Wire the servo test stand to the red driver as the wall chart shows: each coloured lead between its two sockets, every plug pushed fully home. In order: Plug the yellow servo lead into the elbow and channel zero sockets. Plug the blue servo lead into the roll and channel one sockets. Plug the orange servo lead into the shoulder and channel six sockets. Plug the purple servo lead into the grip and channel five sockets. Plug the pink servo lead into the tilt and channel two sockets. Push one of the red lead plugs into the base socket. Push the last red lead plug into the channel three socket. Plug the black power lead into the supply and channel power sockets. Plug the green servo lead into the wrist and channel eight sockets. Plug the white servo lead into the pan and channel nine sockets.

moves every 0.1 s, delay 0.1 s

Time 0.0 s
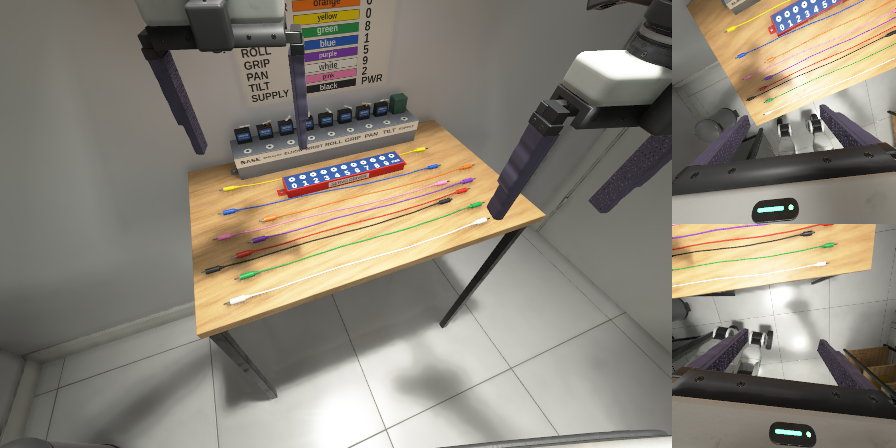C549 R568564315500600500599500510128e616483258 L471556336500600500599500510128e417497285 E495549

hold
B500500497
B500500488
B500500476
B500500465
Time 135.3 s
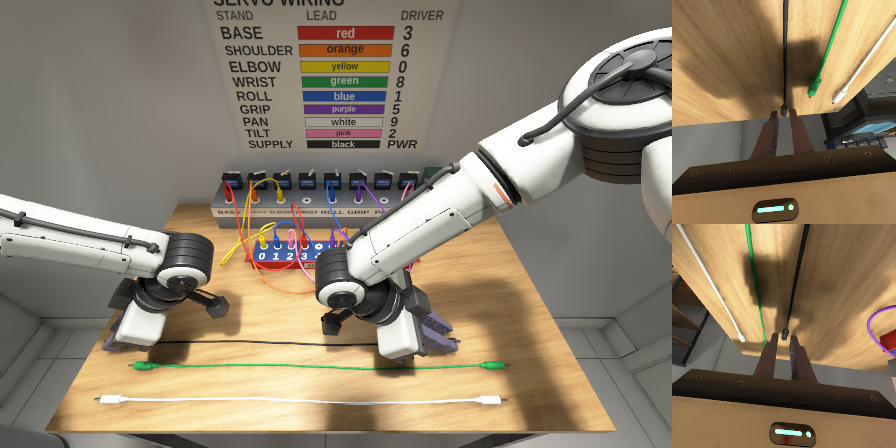C545 R550622302571571501498500600021e557523304 L405622300430571490514500401021e395529288 E500546

R500506500 L500506499
R500503500 L500503500
hold
hold
R500502500500500500479 L500503500500500499479
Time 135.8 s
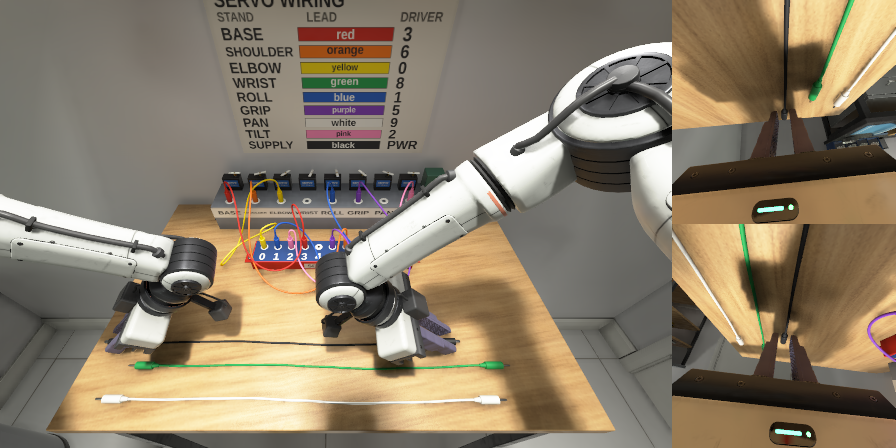C545 R550623302571570501498500600021e557524304 L404623300429570490514500401021e396530288 E500546

hold
hold
R500502500500500501500
hold
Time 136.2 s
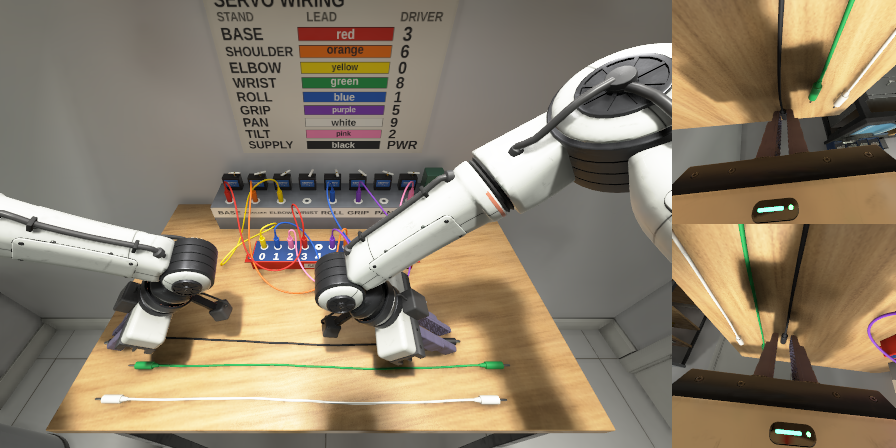C545 R550623302571570502498500600011e556524304 L405623300429570490514500401011e396530288 E500546

hold
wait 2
R500498500 L500499500
R499493500 L501494500
R498486501501500501500 L504486501501499499500
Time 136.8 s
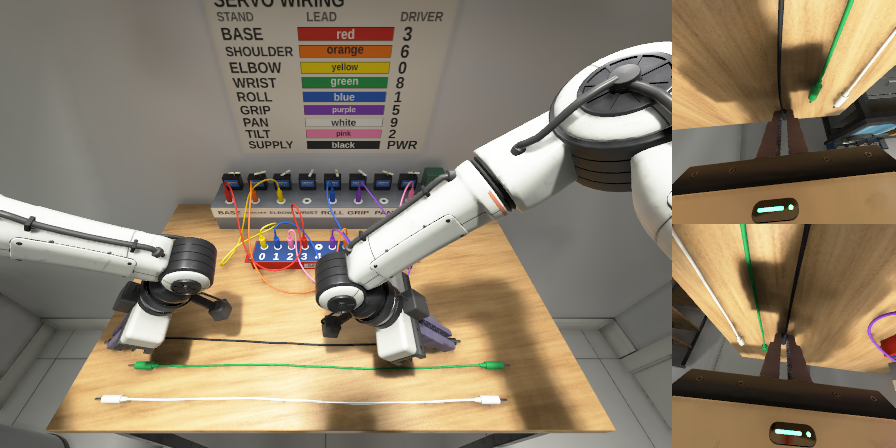C545 R550623302571571502498500600011e557523304 L405623300430571490514500401011e395529287 E500546

R499480502503501502500 L507480502503499498500e497485496
R501478504506501503500 L511478504505499496500e496483494
R504479507509502505500 L515478506507498494500e494484492
R507482510512503507500 L519481508509498491500
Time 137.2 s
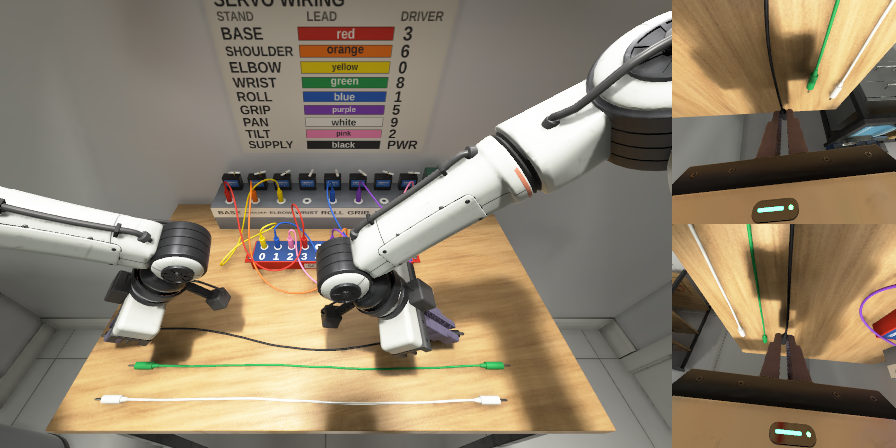C545 R550614303568573506499493600011e562514302 L409614301434574493516505401011e393522285 E500546

R509484512514503508500 L522484510511497489500
R510486512515503509500 L522486510512497489500
R510486512515503509500 L522486511512497489500
R510486513515503509500 L523485511512497489500
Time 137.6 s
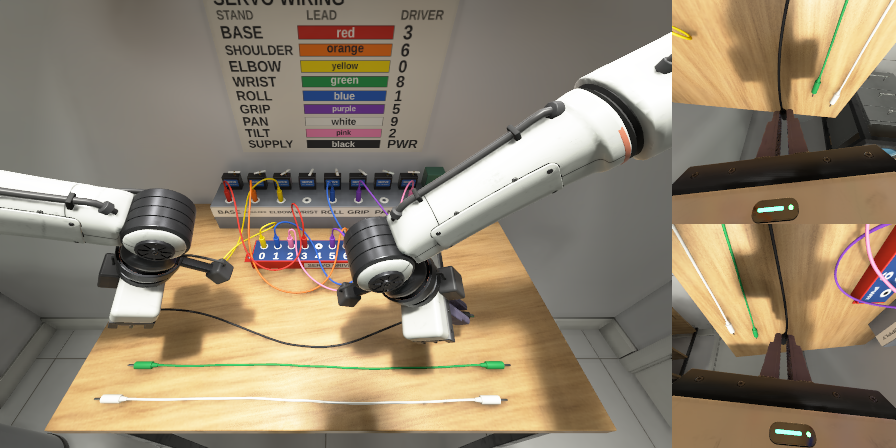C545 R554607308558579519506472596011e574505298 L418607305446584505521519404011e389518280 E500546

R510486513516503509500e524482486 L523485511512497488500
R511486513516503509500e524483485 L522485511513497488500
R511485512516503509500e531493486 L522485511513497488500
R511485513515504509500e539504487 L523485511512497489500
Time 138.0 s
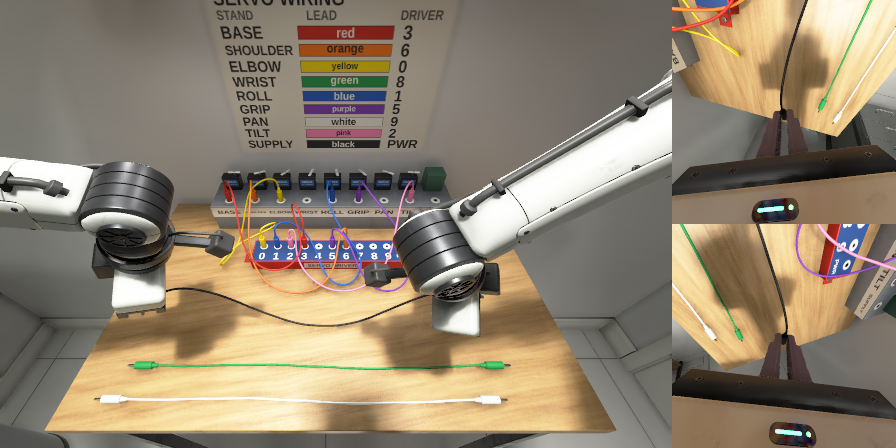C545 R558601314547580536516452586011e587499292 L428600310461590519530533410011e386516276 E500546

R511486514514504510500e542510486 L524486512512497489500
R512488514513503512500e547515481 L524487512511495488500
R512488513512503513500e552518475 L524488512511493488500
R513489513510503515500e553523467 L525490512510492488500
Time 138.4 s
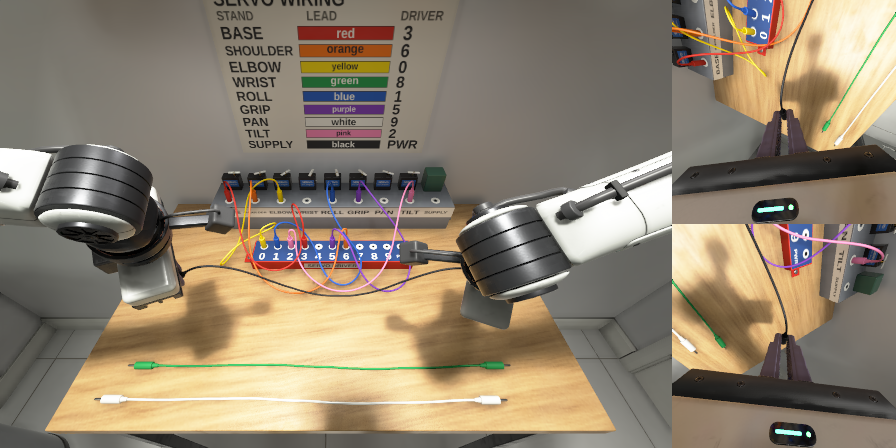C545 R563595320535579550530440574011e607505283 L438594316475591533543542420011e385515274 E500546

R514491514508502516500e554528459 L526491512510492489500
R514491515507502516500e550532455 L526491513510491489500
R514490515507502517500e542530451 L526491513510491488500
R514490515508502517500e533525450 L525491513510491488500
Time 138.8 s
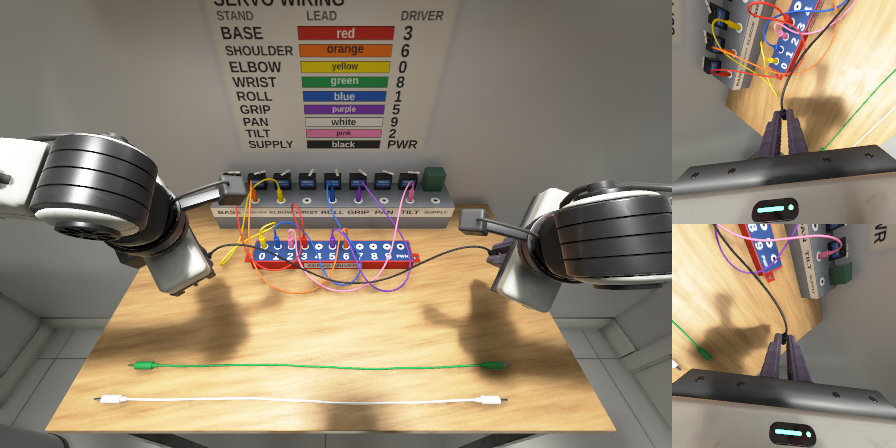C545 R569590326518580558547442566011e628518265 L449590321484588545560545434011e388514278 E500546

R514490515508502517500 L525491512509491488500
R513491514507502517500 L527492512509491488500
R510491514506502517500 L529493512509491488500
R504493513505501516500 L533495510509490488500e522499518
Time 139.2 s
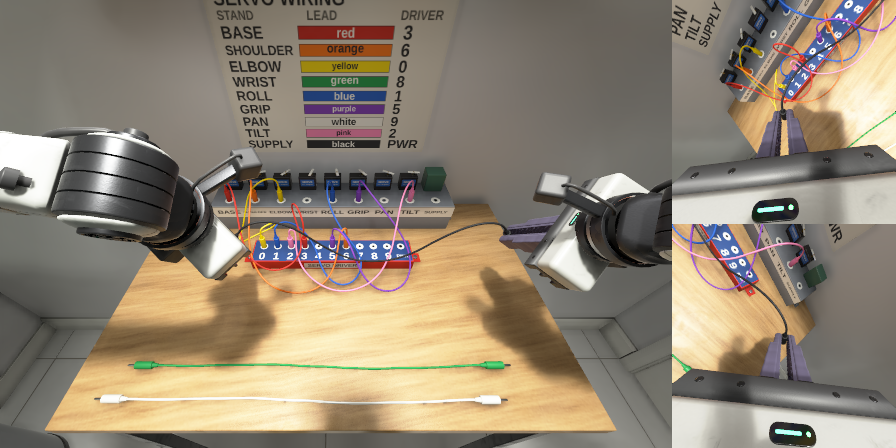C545 R574586333499575566564450558011e638528245 L461586327492583555576541449011e394515283 E500546

R498495512504500515500 L537497508508490487500e530501521
R491498511503499515500 L543501506506490487500e535505524
R484500510501498515500 L548504504505490486500e540508524
R481502509499495514500 L551506503505491486500
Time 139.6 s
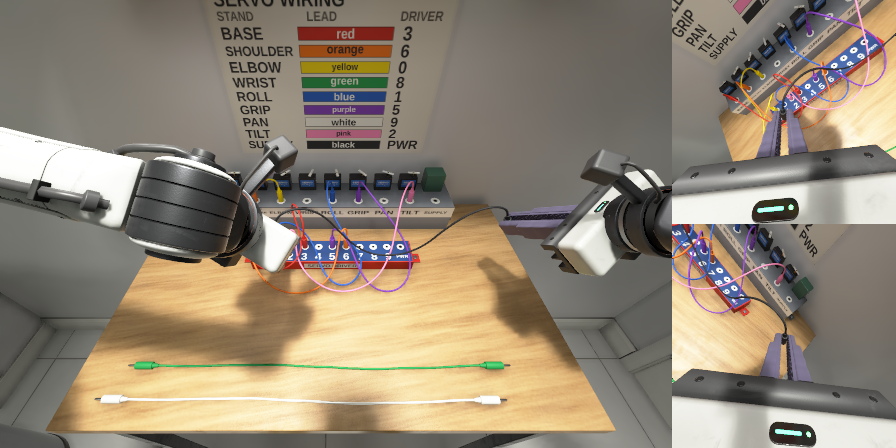C545 R572585338482570569574463557011e639532240 L478586331498577564589530467011e409517293 E500546

R480502509498492513500 L551506502504492486500
R480502509498490512500 L550506502503493486500
R481502510497488511500 L549506504503494487500e538513512
R485502516496487510500 L547505507502496488500
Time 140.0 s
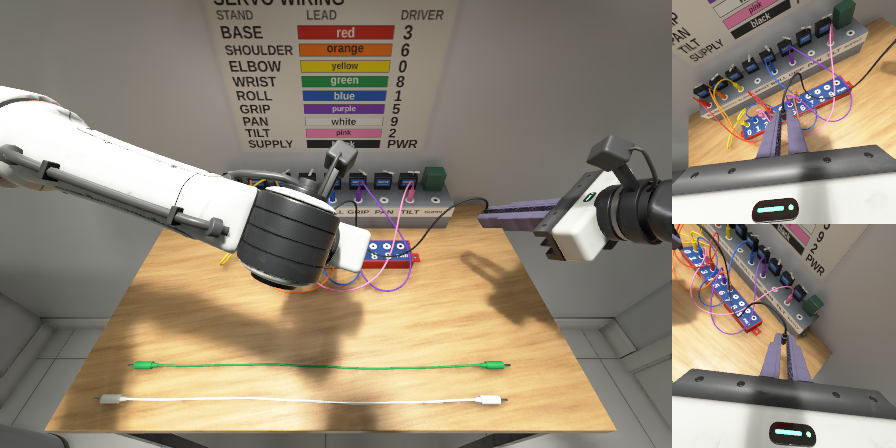C545 R564585342461567563572479567011e638531243 L500588332505573568597513480011e427523301 E500546

R488502522496487508500 L545506510501497490500
R492502531497488505500 L541507516501498493500
R495501539497488502500 L537506521e528508502
R497502543496489500500 L534507524e528505500
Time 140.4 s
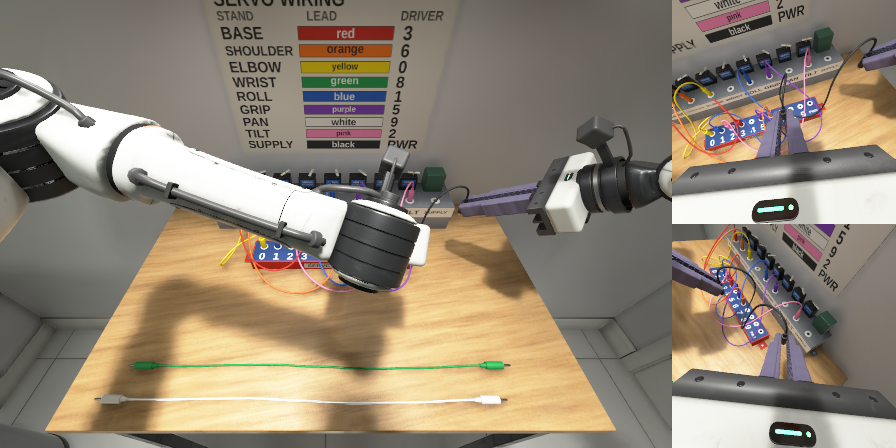C545 R559586353444566549559491580011e633527259 L519591338510571570599501485011e441529303 E500546

R499503544496491499500 L531509525500501499500
R500507539496493499500 L527515522
R500510531496495500500 L521520518
R501515521497497500500 L514526512
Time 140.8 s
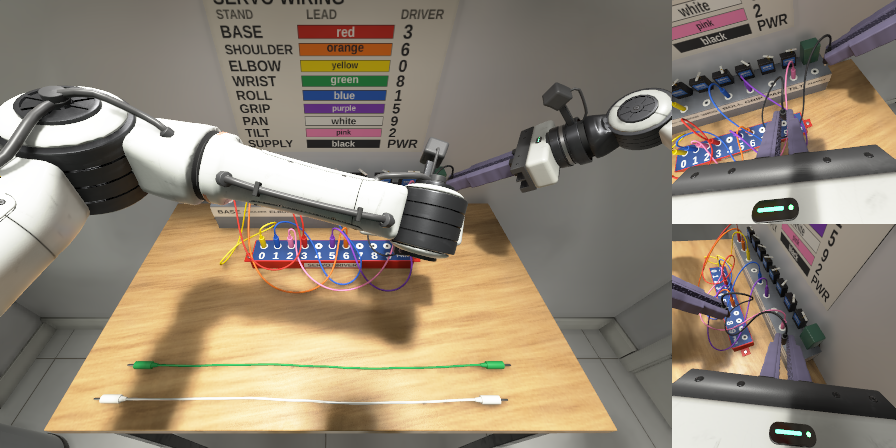C545 R558588371438569536547496588011e622529277 L532596348511571570599500485011e452533303 E500546

R501518513498499500500 L508528507
R501518507498500500500 L504526504e509514498
R501515505 L502521502e506509499
R500511503 L501515501
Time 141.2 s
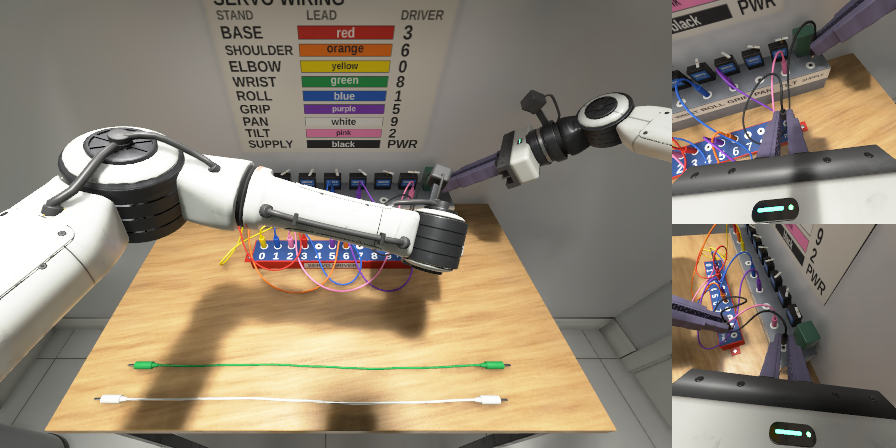C545 R558597376437570532545500589011e617535283 L536609351511571570599500484011e456541302 E500546

R501508501 L499509500
hold
R500501499
hold
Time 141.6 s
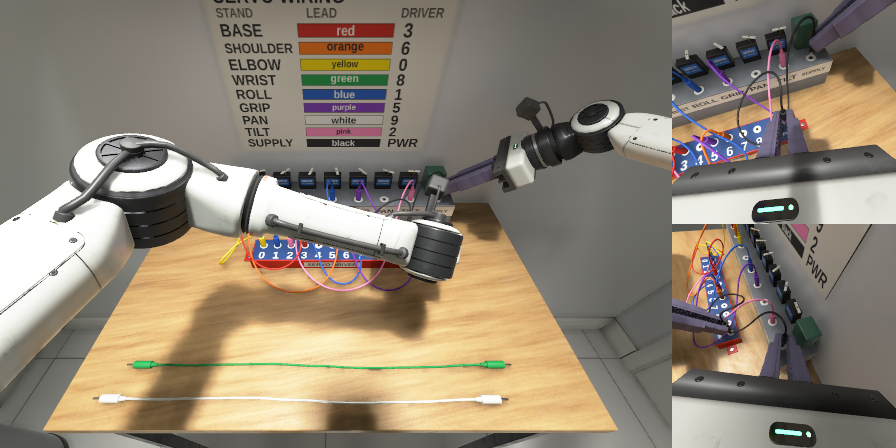C545 R558598377437570532545500589011e617534283 L536610351511571570599500484011e456540302 E500546

L500501501
hold
hold
L500502499
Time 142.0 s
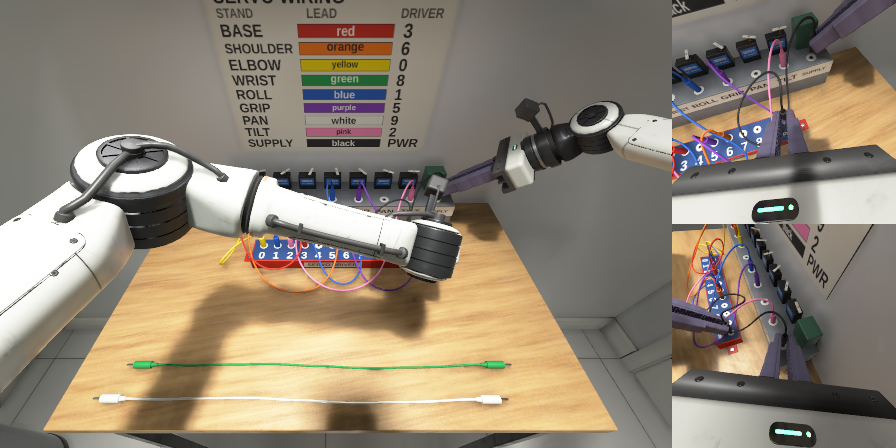C545 R558598376437571532545500589011e617534283 L536610351511571570599500484011e456540302 E500546

L499504499
L495504499
L490502498
L484501496
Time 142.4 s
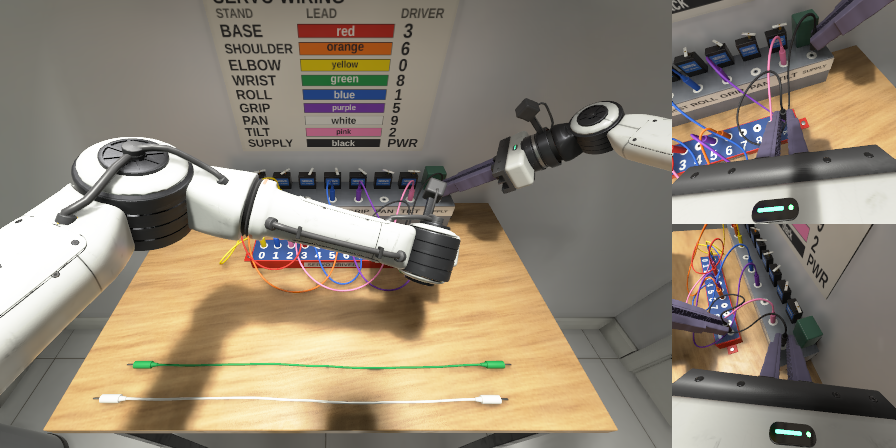C545 R558598376437571532545500589011e617534283 L534611350511571570599500484011e454541302 E500546

L482501496
L489501498
L498501500
L509501502
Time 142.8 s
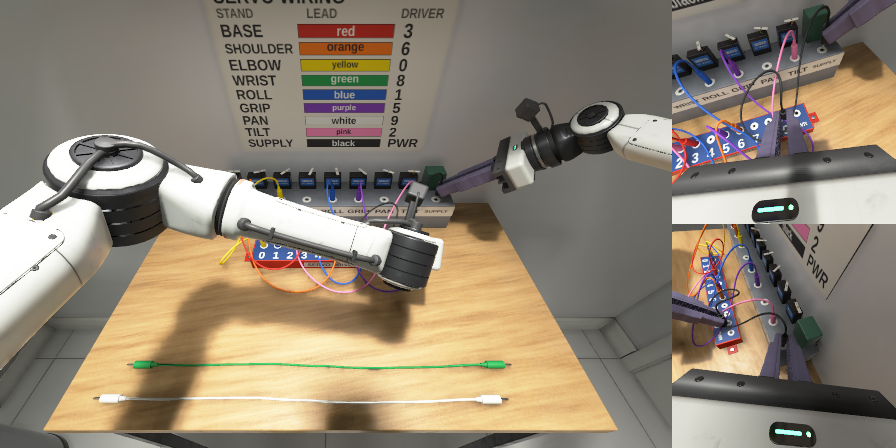C545 R558598376437571532545500589011e617534283 L529612349512571570599500484011e450541303 E500546

L517500504e519501497
L517500503e518499497
L513499503
hold
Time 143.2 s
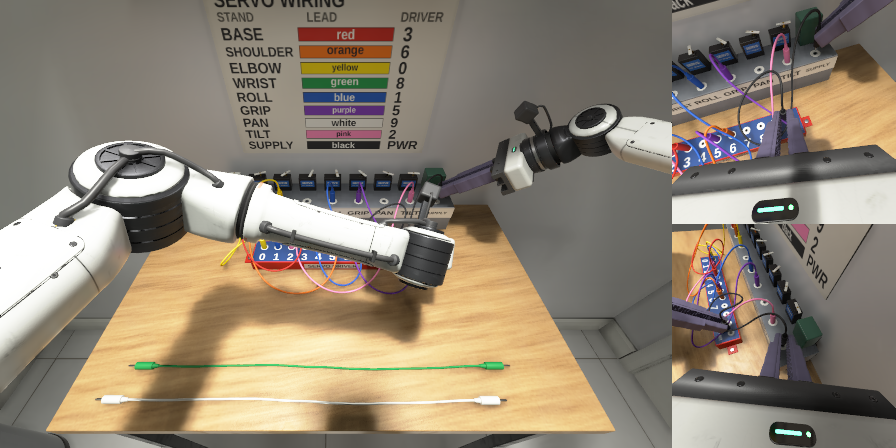C545 R558599377437571532545500589011e617535283 L534613351511571570599500485011e456542302 E500546

L502499501
hold
hold
R500501500 L500501500
R501503500 L500502500
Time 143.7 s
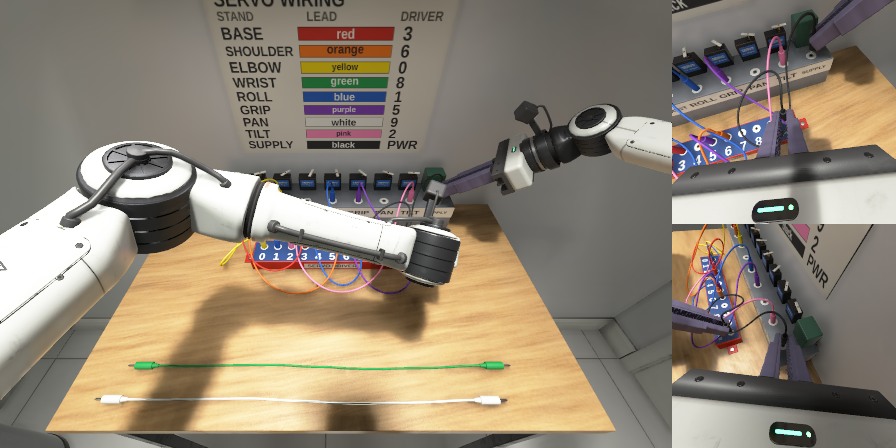C545 R558599376437571532545500589011e617535283 L536612351511571570599500484011e456542302 E500546

R501506500 L500503500
R500507500 L500505500
R499507501 L500506500
R500506501 L500506500
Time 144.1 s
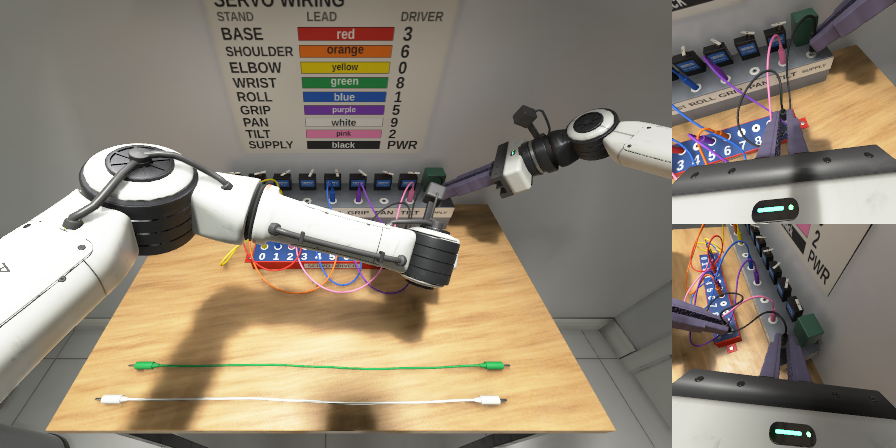C545 R558601377437570532545500589011e617536284 L536613351511570570599500484011e457543302 E500546

hold
hold
hold
R500506500 L500507500
R500509500 L500509500
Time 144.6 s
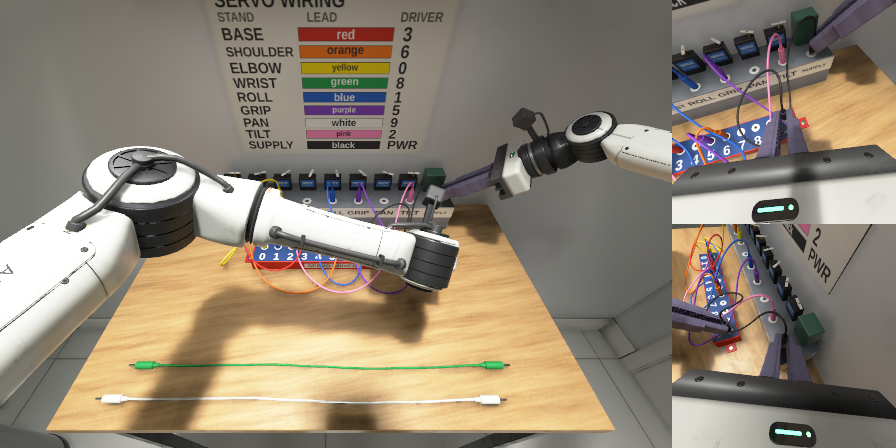C545 R558601377437570532545500589011e617537284 L536614351511570571599500484011e457543302 E500546

R500512500 L500513500
R500514500 L500515500
R500514500 L500513500
L500513500
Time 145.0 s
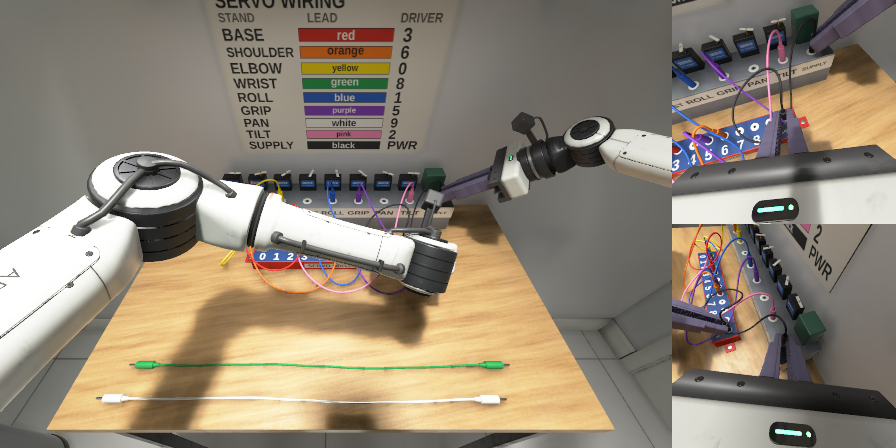C545 R559603377436569533546499589011e617538284 L536615352511569572599500484011e457545302 E500546

R500510500 L500511500
R500507500 L500509500497500501500
R500505500 L500507500
R500502500 L500504500
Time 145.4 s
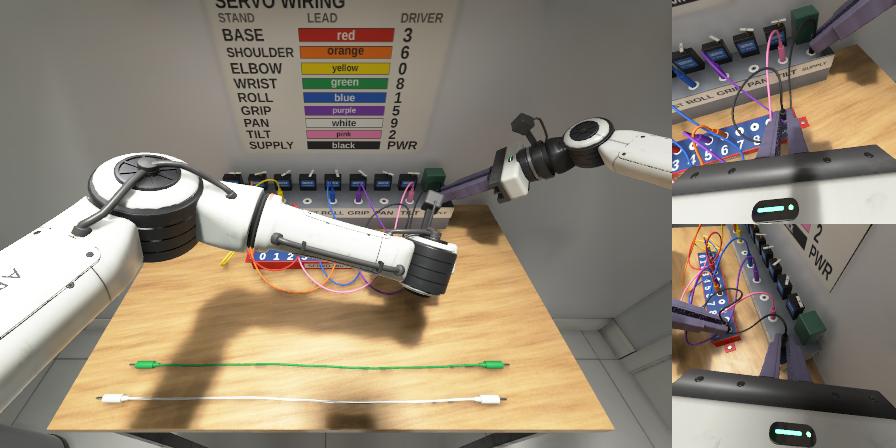C545 R558603377436570533546499589011e617538284 L536615351511569571599500484011e457545302 E500546

hold
hold
R500502500499500499515 L500504499499500500514
R500502500499500500508 L500504499499500500508
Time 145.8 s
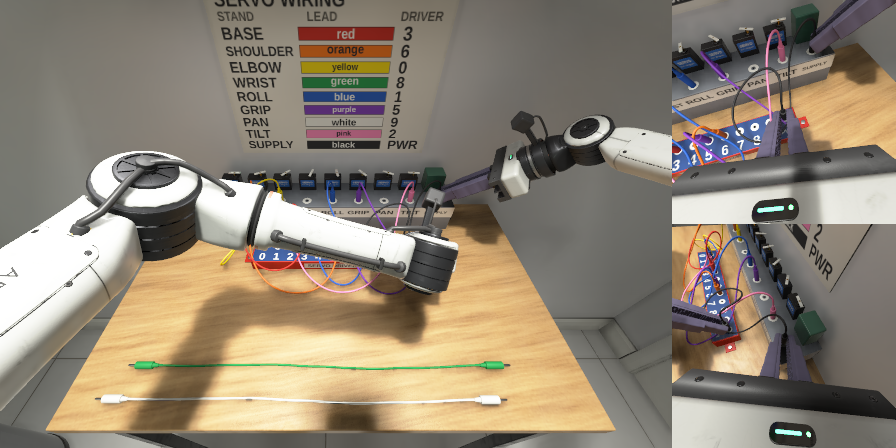C545 R558603377437570533545500589011e617537284 L536615351511570571599500484011e457544302 E500546

hold
R500502500500500500500
hold
hold
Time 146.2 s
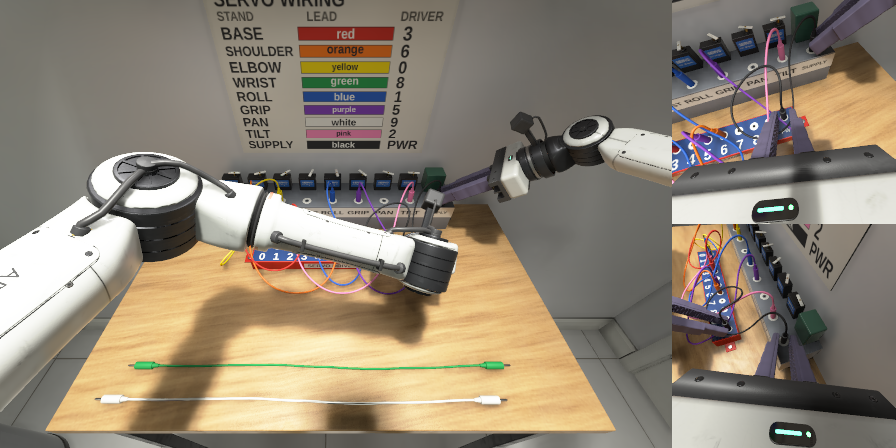C545 R558603376437571532545500589019e616538283 L536615351511570570599500484019e457545302 E500546

R501498500 L499501499
R503496499 L499498498
R505492497500500500504 L498493494
R508486495e507490495 L497486490500500501504e497487502
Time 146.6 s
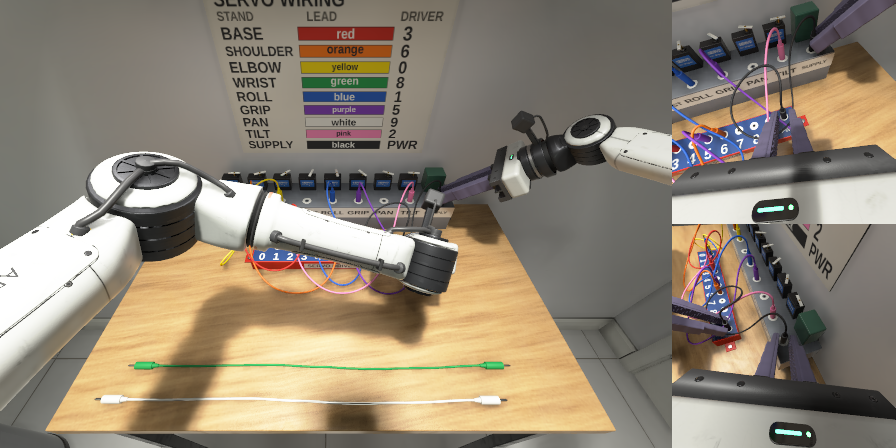C545 R559602376437571532545500589019e617537282 L536615350511570570599500484019e456544302 E500546

R511481492499499498508 L496481487499501502508
R512477490499499496500 L493477485497503504500
R510477488498498493513 L489476485494505506521
R506479487497497490500 L485477487493507508500
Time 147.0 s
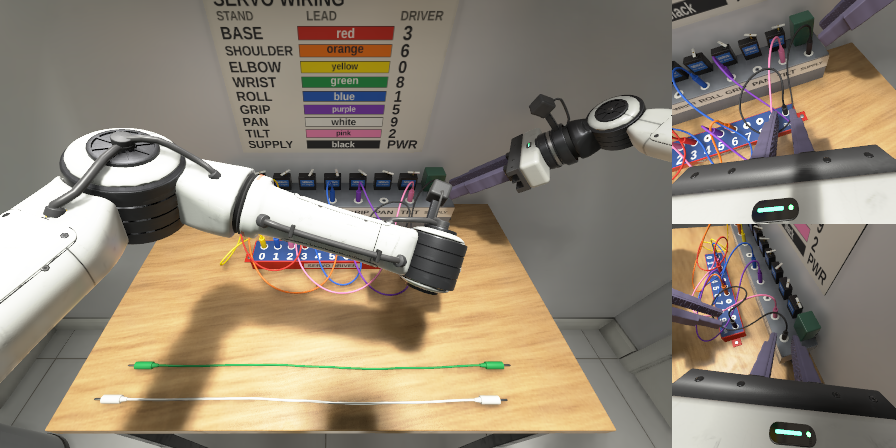C545 R564593372440573531545499589036e621530279 L533606344511573568598503481037e453536303 E500546

R503482486497497488509 L481480489492508510509
R501485484497497486500 L477483489490509511500
R501488481496496486500e496476498 L474485487489509512500e482478499
R500491479496496486500 L470487487490509512500
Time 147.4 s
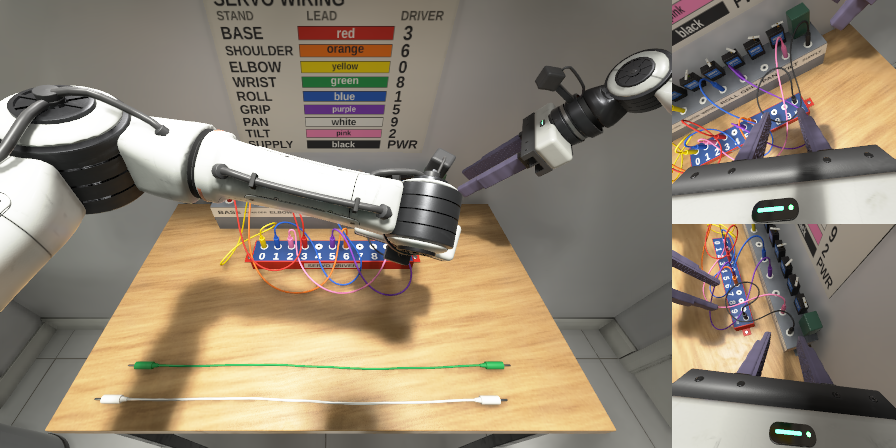C545 R565586366453585525540494592048e620520277 L524597338507583556593514467049e444527303 E500546

R500493477496496486500 L468489485490510512500
R500495474496496485500 L465491484490510512500
R500497473496497485505 L462493483490509513504
R500499472496497486500 L459495482490509513500
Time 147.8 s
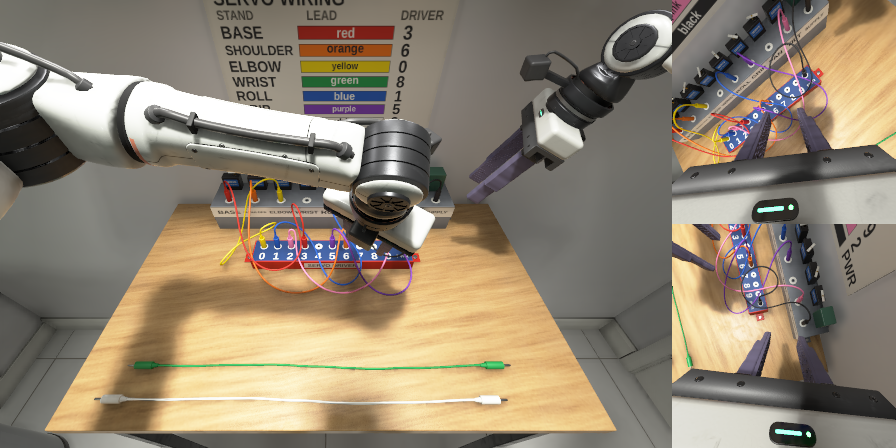C545 R565582355472594519533491594048e619512276 L510592331499591542584524451049e435521302 E500546

R501501470496496486500e496484497 L458497481489510512500
R500503469496496486497e494483498 L457499481489510512500
R500505468496496486500 L455501481490509512497
R501507468496496486500e496496502 L454503480490509513500
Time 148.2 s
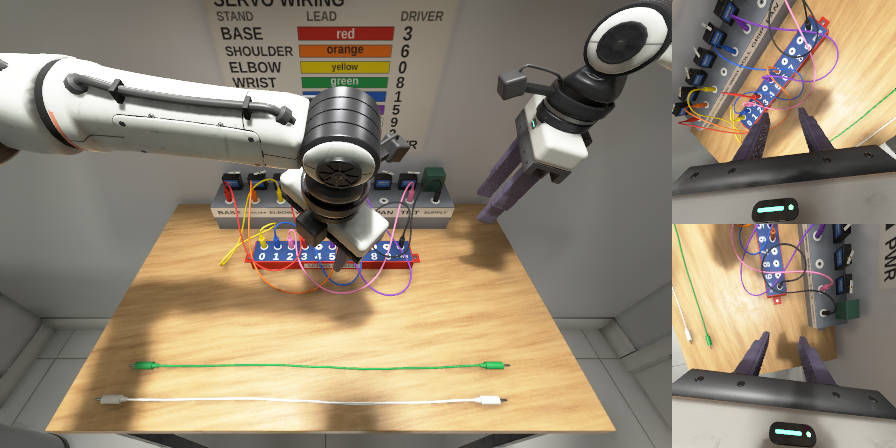C545 R566583342492599513526489596053e617506274 L491591323488595529570528435053e423519299 E500546

R501508468496497486500e496499504 L454504479490509513500
R500510467496497486500e492495506 L454505479490509513500
R500511467496496486500e489492507 L453506479490509513500
R500512468496496486500e486491509 L454507480490510512500
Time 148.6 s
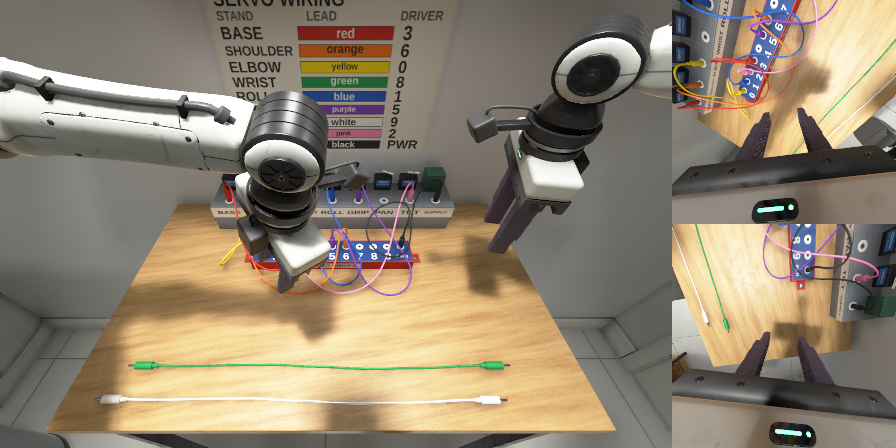C545 R566587328513599509519489598050e614504276 L471593313474595517555529422050e413519296 E500546

R500514468495497486500 L455509480489510512500
R500515469495497486500 L456510481490509513500e485493492
R501516470496497486500e483505519 L458512481490509513500e491489493
R501517471496496486500e481509521 L461512481490510512500e492496495
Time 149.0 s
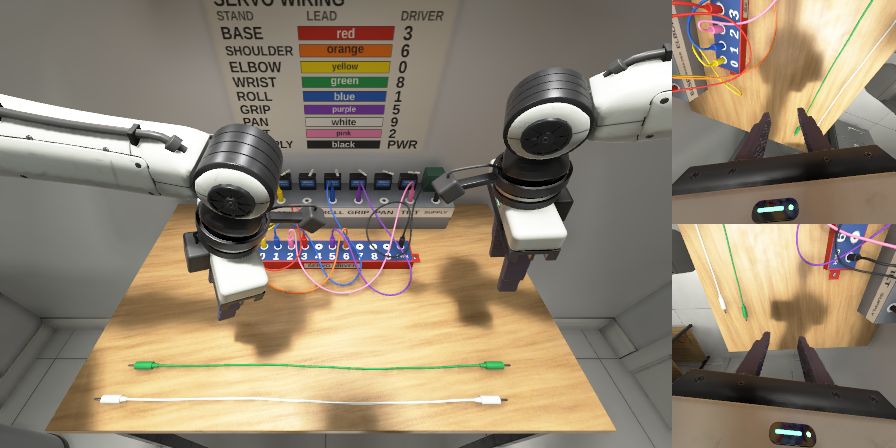C545 R567593314533594504511491599050e607503282 L452597304459591508537525410050e406517292 E500546

R500518473496496486500 L462514483490510512500e493505497
R500518475496497486500 L464515484490509512500e499501499
R500520476496497486500 L466517485490509512500e503498501
R501523477496497486500 L468519486490510512500e503505503
